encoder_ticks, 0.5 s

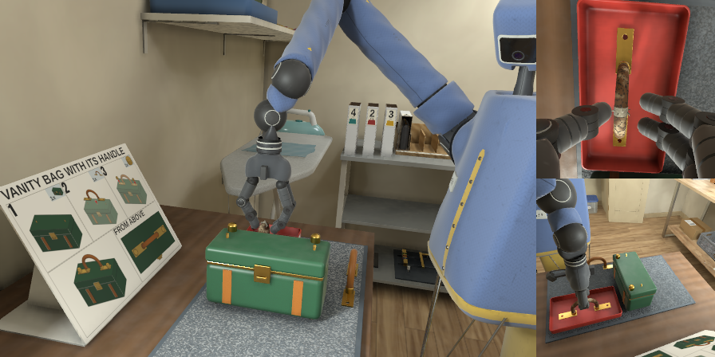R joints 136 12 -125 119 -48 28 20, 608 33 96, 0 1 -100, -99 12 0, 30, tips 0 -27 176, 15 25 178, -15 25 178. Torso joints 488. Camera 497 1051 496, 10 -96 -27, -99 -12 5
3592,2189,624,3407,1499,2368,2278,30,0,-27,176,15,25,178,-15,25,178,488

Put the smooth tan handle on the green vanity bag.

3634,2192,659,3418,1489,2415,2304,32,0,-27,176,15,27,178,-15,26,178,488
